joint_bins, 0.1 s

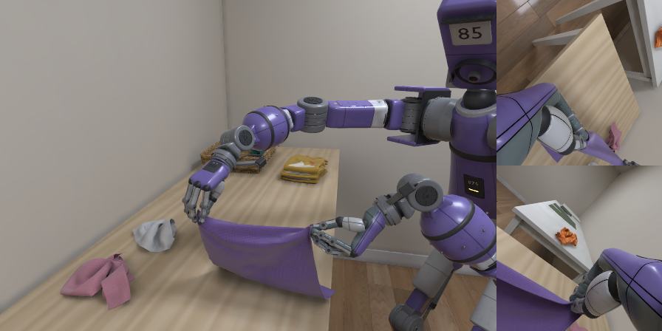R joints 123 33 -104 50 -60 27 144, 776 -209 989, 37 5 -93, 76 56 34, 0, tips 13 39 125, 21 48 125, 4 50 125, -12 47 121. L joints 57 8 -30 115 14 -77 161, 592 -23 983, 70 -71 1, -31 -29 91, 0, tips 10 -37 125, 18 -44 123, 5 -50 126, -13 -47 122. Torso joints 395. Base. Camera 1008 447 1333, -46 -83 -30, -87 49 -3

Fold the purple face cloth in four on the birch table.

121 122 135 118 132 127 118 0 128 128 128 128 128 128 128 128 128 128 128 128 128 130 129 123 130 131 125 1 128 128 128 128 128 128 128 128 128 128 128 128 128 128 128 128
